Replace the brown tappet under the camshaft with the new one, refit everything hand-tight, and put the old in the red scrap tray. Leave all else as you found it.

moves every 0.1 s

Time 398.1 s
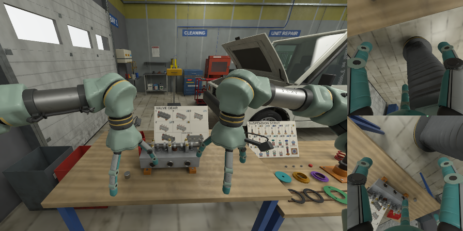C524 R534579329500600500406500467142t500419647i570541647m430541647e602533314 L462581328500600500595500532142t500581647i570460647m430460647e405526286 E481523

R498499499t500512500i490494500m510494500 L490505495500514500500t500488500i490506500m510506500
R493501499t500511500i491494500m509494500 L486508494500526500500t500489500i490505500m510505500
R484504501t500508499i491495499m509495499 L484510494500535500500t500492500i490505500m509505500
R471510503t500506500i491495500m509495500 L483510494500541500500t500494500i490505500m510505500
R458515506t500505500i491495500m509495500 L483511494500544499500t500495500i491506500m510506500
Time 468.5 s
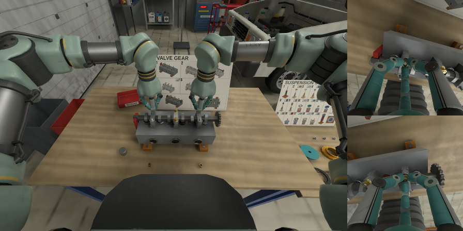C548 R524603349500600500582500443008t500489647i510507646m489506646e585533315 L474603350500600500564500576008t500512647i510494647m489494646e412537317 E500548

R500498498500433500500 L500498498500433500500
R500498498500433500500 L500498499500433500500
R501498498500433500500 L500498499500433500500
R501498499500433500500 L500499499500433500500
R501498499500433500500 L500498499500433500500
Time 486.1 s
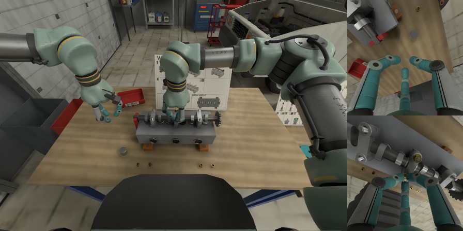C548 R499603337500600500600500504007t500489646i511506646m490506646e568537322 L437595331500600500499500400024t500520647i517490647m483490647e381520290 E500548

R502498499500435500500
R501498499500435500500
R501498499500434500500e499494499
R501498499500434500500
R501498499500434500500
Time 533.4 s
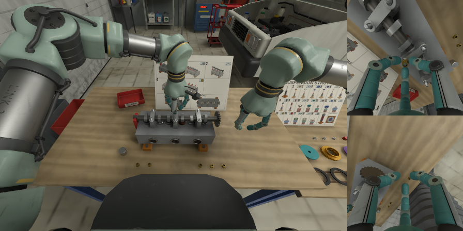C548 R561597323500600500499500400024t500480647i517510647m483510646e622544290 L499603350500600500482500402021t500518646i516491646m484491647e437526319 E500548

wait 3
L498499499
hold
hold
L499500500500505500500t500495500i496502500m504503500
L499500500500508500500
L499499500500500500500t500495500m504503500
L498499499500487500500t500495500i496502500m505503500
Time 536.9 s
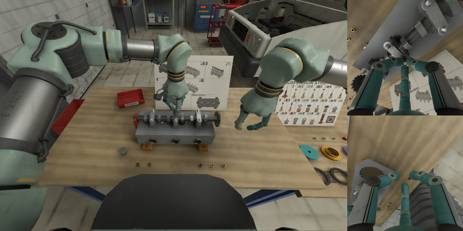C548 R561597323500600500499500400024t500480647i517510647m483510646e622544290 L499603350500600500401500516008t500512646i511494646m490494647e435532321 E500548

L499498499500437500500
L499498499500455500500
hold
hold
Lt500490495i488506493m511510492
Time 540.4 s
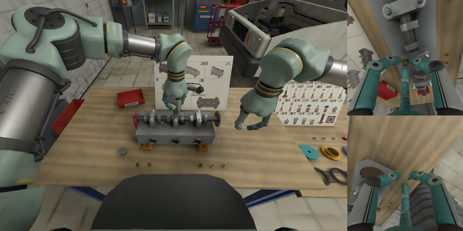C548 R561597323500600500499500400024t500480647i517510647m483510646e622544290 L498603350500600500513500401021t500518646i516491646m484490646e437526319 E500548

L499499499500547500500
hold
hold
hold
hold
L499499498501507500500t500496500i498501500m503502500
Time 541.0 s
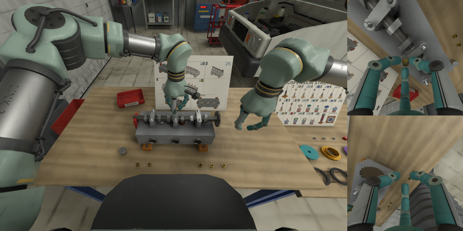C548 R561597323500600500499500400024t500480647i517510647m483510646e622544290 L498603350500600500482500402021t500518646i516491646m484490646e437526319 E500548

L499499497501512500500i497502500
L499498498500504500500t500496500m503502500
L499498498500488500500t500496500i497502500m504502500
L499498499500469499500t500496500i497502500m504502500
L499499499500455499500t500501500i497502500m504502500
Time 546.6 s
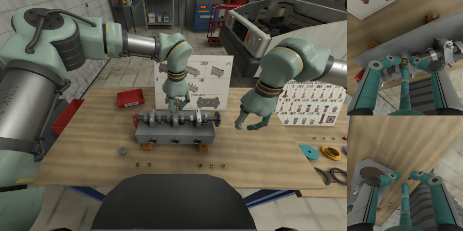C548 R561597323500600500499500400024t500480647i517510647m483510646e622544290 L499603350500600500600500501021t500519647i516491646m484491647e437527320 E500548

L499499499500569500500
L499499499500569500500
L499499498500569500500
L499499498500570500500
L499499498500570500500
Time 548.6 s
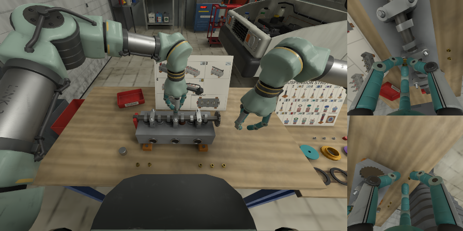C548 R561597323500600500499500400024t500480647i517510647m483510646e622544290 L498603350500600500522500402009t500512648i512494647m489493647e437526319 E500548

L499499499501437500500t500488494i486507492m513508492
L499499499501437500500m512508492
L499499499501436500500t500489494i488507493
L499498499500436499500
L499498499500436499500
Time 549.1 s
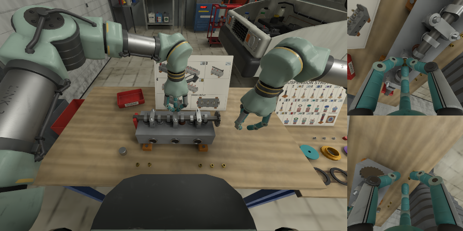C548 R561597323500600500499500400024t500480647i517510647m483510646e622544290 L499603350500600500592500461008t500511647i511494647m490494646e437526320 E500548

L498498499500437499500
L498498499500437500500
L498498499500436500500
L499498499500436500500
L499498499500436500500
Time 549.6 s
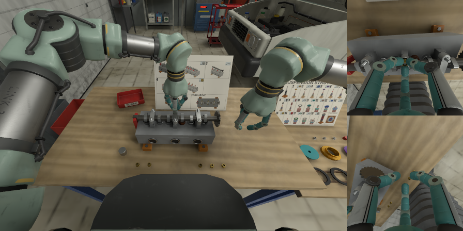C548 R561597323500600500499500400024t500480647i517510647m483510646e622544290 L498603350500600500585500552008t500511647i511494647m490494646e436527320 E500548

L499498499500436500500
L498498499500436500500
L498498498500436500500
L498498498500437500500
L499498498500437500500
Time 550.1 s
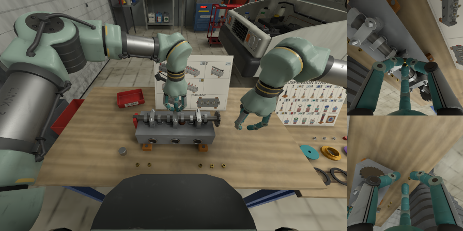C548 R561597323500600500499500400024t500480647i517510647m483510646e622544290 L498603350500600500506500600008t500511647i511494647m490494646e436528320 E500548

L499498498500436500500
L499498498500436500500
L499498498500436500500m511508493
L499498498500436500500
L499498498500440499500
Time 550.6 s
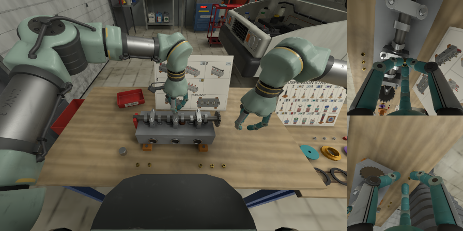C548 R561597323500600500499500400024t500480647i517510647m483510646e622544290 L498602350500600500422500562008t500511647i511494647m489494646e435530320 E500548

L499497499500458499500
L499495499500478500500
L499492499500493500500
L499489498
L499486498
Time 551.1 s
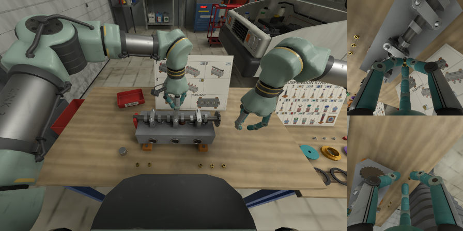C548 R561597323500600500499500400024t500480647i517510647m483510646e622544290 L498600350500600500408500538008t500511647i511494646m489494646e435530320 E500548

L499484498
L499488499
hold
hold
hold
Rt500492499i502501500m497501500
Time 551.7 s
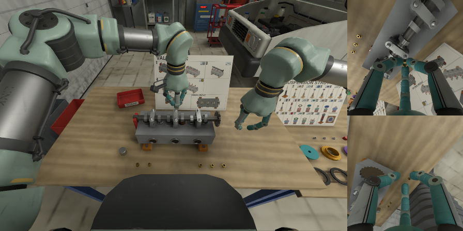C548 R561597323500600500499500400024t500480647i517510647m483510646e622544290 L499597350500600500408500538008t500511647i511494646m489494646e435527320 E500548

Rt500489501 L499498498
Rt500484503i502501500
Rt500484502
Rt500484502
Rt500484501
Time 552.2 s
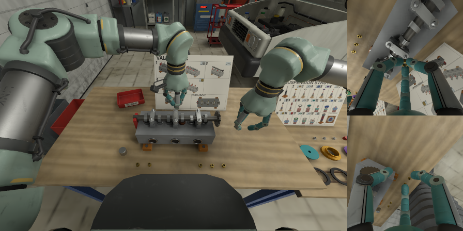C548 R561597323500600500499500400041t500459649i519511647m480511646e622544290 L499596350500600500408500538008t500511647i511494646m489494646e435527320 E500548

Rt500484500
Rt500484499
Rt500484498
Rt500486498
Rt500489498
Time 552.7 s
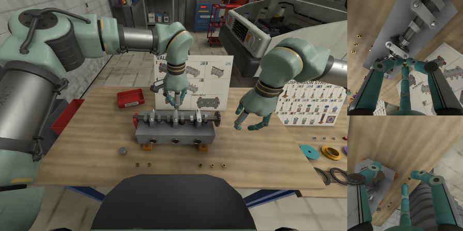C548 R561597323500600500499500400058t500434648i520511647m480511646e622544290 L499596350500600500408500538008t500511647i511494646m489494646e435527320 E500548

Rt500492499 Li489508493m512506494
Rt500494499
R498499499t500495500 L498498498
R492499501t500495499 L493495495
R483499505t500496499 L486492490500501500500
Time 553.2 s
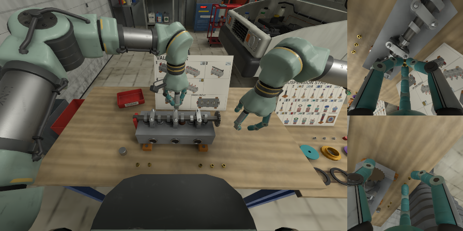C548 R560597323500600500499500400065t500423647i520511647m480511646e622544290 L498596349500600500408500539008t500511647i511494646m489494647e434527319 E500548

R468498510 L473490481499502500500
R455498515 L461491472499503500500e461487489
R441498520t500499500 L448498463499503500500e449492486
R434498523 L441507458499503501500
R435500522 L438519455498503501500
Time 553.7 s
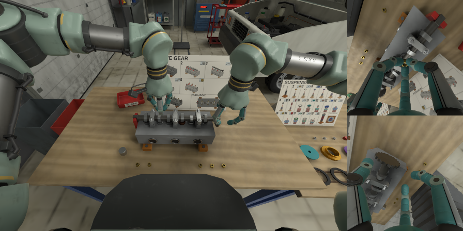C548 R541597330501600500499500400067t500420646i520511647m480511646e606543306 L481595338500600500409500542008t500511647i511494646m489494647e416523314 E500548

R442503520 L439527455498503501500
R458507514501500501500 L441534457498503500500
R473512509 L443538458498503500500
R488516503 L445542459498503501500
R496518500 L448544459
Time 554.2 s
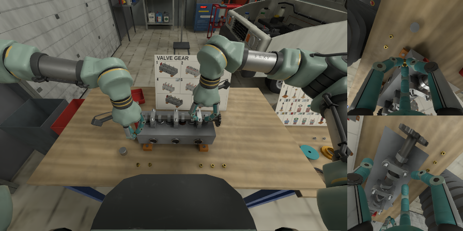C548 R524601337500600500499500400067t500420646i520511647m480511646e591546316 L456610319500600497411501546008t500511647i511494646m489494647e391532304 E500548

R500518499 L449547461499503501500
R501516499 L451548463499503501500e459530470
R501511499 L455548466498503501500e465530471
L461544471498503501500m512508493e472526474
L472537478e481524481
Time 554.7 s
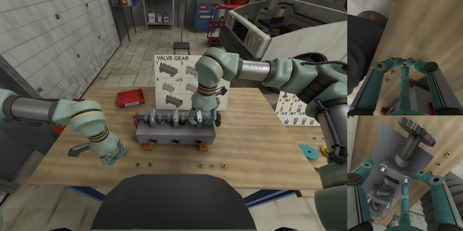C548 R524607337500600500499500400067t500420646i520511647m480511646e591550316 L436631304498600495413501550008t500511647i511494646m489494647e374545291 E500548

L482529485e488518488
L492521492e495515496
L497516497e499513500
L500509499e500511501
Le500505501
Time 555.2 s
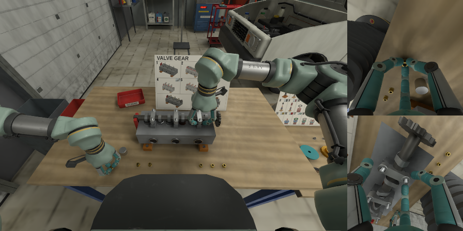C548 R524607337500600500499500400067t500420646i520511647m480511646e591550316 L431640300498600495414501551008t500511647i511494646m489494647e370552288 E500548

hold
hold
hold
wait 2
R501499499
R502499499
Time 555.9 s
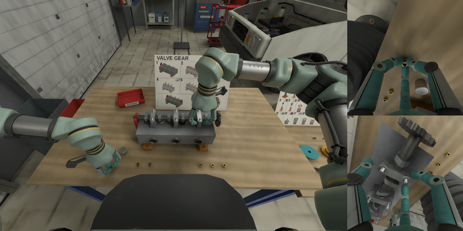C548 R524607337500600500499500400067t500420646i520511647m480511646e591550316 L431641300498600495414501551008t500511647i511494646m489494647e370552288 E500548

hold
hold
hold
Lt500503499i503498500m497498500
hold
Lt500509503
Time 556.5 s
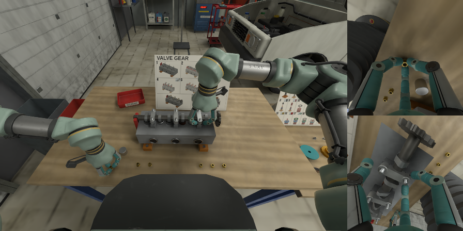C548 R524607337500600500499500400067t500420646i520511647m480511646e591550316 L431641300498600495414501551012t500513646i513493646m488493646e370552288 E500548

Lt500509503i503498500m497498500
Lt500509503
Lt500509503i503498500m497499500
Lt500509502i504498500m496498500
Lt500509502
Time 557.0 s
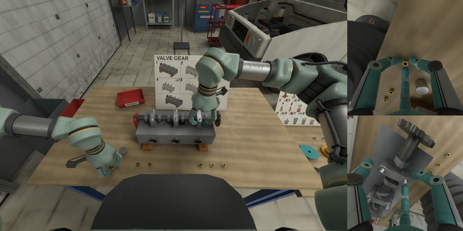C548 R524607337500600500499500400067t500420646i520511647m480511646e591550316 L431641300498600495414501551021t500519648i516490646m484491646e370552288 E500548

Lt500509502
Lt500509502
Lt500509502
Lt500509502
Lt500509502m499499501
Rt500501500 L500499499t500520502
L500493499
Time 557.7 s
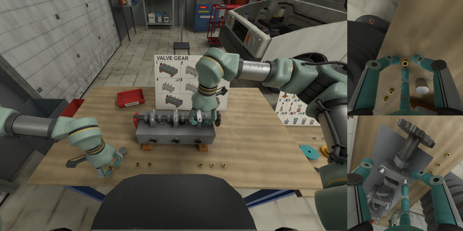C548 R524607337500600500499500400067t500421646i520511647m480511646e591550316 L431640300498600495414501551032t500529649i519489646m481489647e370552288 E500548

L500483500t500520502
L503470502500503499500t500520500
R501498498 L508460505500506499500t500520498i501500500
L515456510500512499500t500520497
L520457514501517499500t500518496
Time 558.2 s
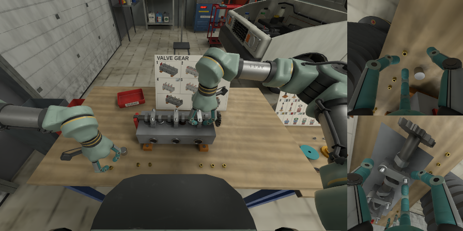C548 R524607337500600500499500400066t500421646i520511647m480511646e592550316 L433629302499600495417502556055t500563649i519489646m481489647e371545287 E500548

L525460519501521499500t500512498m499500500e522469519
L528463522501523499500t500508498
L530465524501523499500t500506499
L531468524501523499500
L532470525501523499500
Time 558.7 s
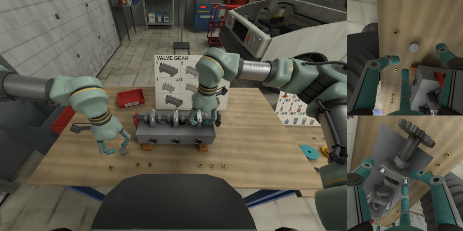C548 R524607337500600500499500400066t500421646i520511647m480511646e591550316 L444613312499600497440502580066t500578646i519489646m480489647e381533296 E500548

L533472526501523499500
L535473527501523499500
L535475527501523499500
L536477528501523499500
L536480529501523499500
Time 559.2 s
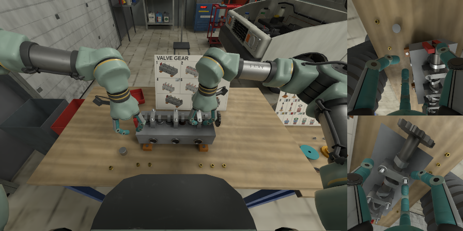C548 R524607337500600500499500400066t500421646i520511647m480511646e591550316 L459602324499600498471501596066t500579646i519489646m480489647e395524304 E500548

L536484529501522499500
L535489528502521499500
L529498523501516499500
L521508517501511499500
L512515509
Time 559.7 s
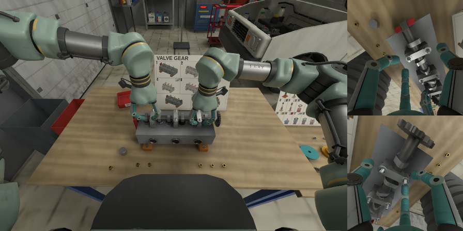C548 R524607337500600500499500400066t500421646i520511647m480511646e591550316 L472599336500600499499501600066t500579646i519489646m480489647e409523311 E500548

L504519503
L501519500
L499518499e503510505
L500512499
hold
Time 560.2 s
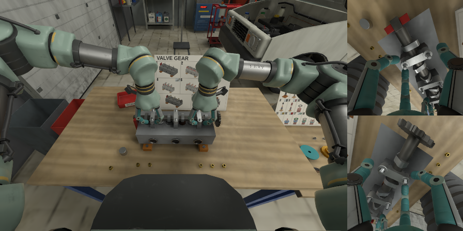C548 R524607337500600500499500400066t500421646i520511647m480511646e591550316 L474607337500600500501500600066t500579646i519489646m480489647e411527314 E500548

L500500498
hold
hold
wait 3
L501499499
R499499498
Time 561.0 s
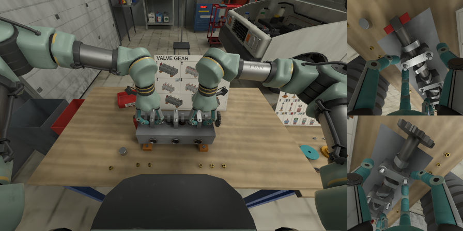C548 R524607337500600500499500400066t500421646i520511647m480511646e591550316 L474608337500600500500500600066t500579646i519489646m480489647e410527314 E500548

hold
hold
hold
Lt500489501i494503501m507504500
Lt500488501i493503500m508504499
Lt500488501i493504500m508504499
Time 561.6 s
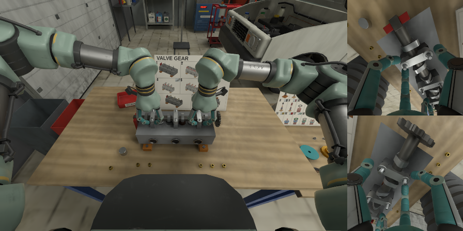C548 R524608336500600500499500400066t500421646i520511647m480511646e591550316 L474608337500600500500500600055t500570647i516491647m485492647e411527314 E500548

Lt500493499i491505497m509505497
Lt500494500i491506497m509505497
Lt500494499i491506496m509505496
Lt500493500
Lt500493501i491505496
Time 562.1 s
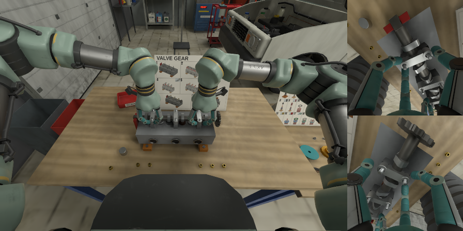C548 R524608336500600500499500400066t500421646i520511647m480511646e591550316 L474608337500600500500500600049t500567645i514492648m487493647e411527314 E500548

Lt500493503
Lt500492504
hold
hold
hold
Rt500512501i493496500m506497501
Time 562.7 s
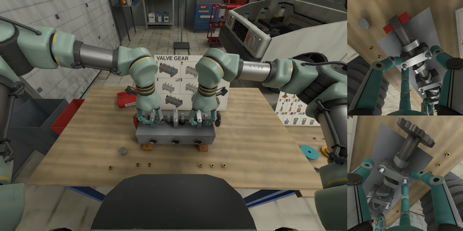C548 R524608336500600500499500400066t500421646i520511647m480511646e591550316 L474608337500600500500500600049t500567648i514492648m487493647e411527314 E500548

hold
Rt500512500i493496499m507496499
Rt500507500i491495498m509495498
Rt500507500i491495497m509495497
Rt500507500m509495497
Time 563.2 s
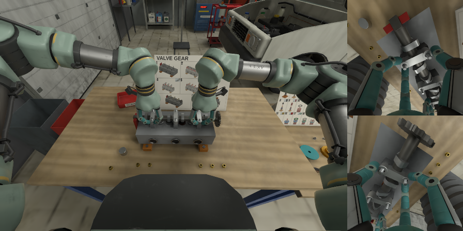C548 R524608336500600500499500400050t500433646i513508648m486508647e591550316 L474608337500600500500500600049t500567648i514492648m487492647e411527314 E500548

Rt500507501m510494496
R500499499t500508501
Rt500508502
Rt500508503m510495495
hold
hold
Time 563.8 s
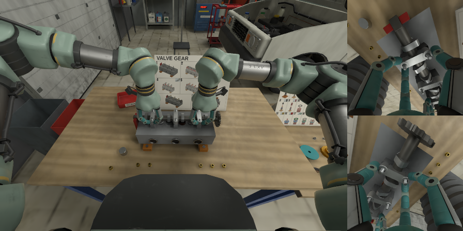C548 R524607337500600500499500400049t500433648i514508648m487507648e591550316 L474608337500600500500500600049t500567648i514492648m487492647e411527314 E500548

hold
R500495499 L500495499
R500491499 L500491499
R500485499 L500485499
R500482498 L500481498
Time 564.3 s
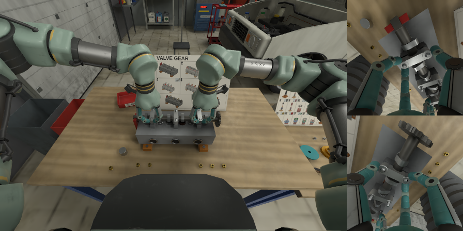C548 R524605336500600500499500400049t500433648i514508648m487508648e591549315 L474605337500600500500500600049t500567648i514492648m487492647e411526313 E500548

R499479498 L500479498
R500479498 L500479498
R500481498 L500482499
R500485498 L500485499
R500490499
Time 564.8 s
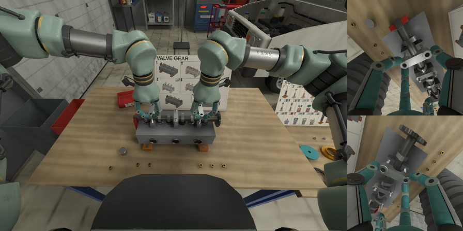C548 R524597336500600500499500400049t500433648i514508648m487508648e591544315 L474597337500600500500500600049t500567648i514492648m487492647e410522311 E500548

hold
hold
hold
hold
R506496493 L492497495
R515494486 L482496490
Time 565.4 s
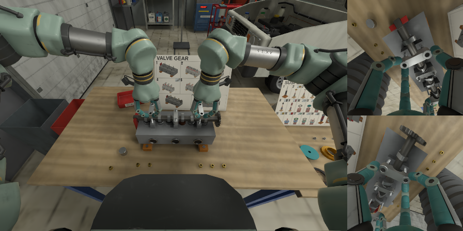C548 R524597336500600500499500400049t500433648i514508648m487508648e591543315 L474597337500600500500500600049t500567648i514492648m487492647e410521311 E500548

R529493475 L466498482
R542494465500500499500 L453504475500500501500
R554501455 L441513469
R561510450 L434522467
R562524449 L432532466500500501500
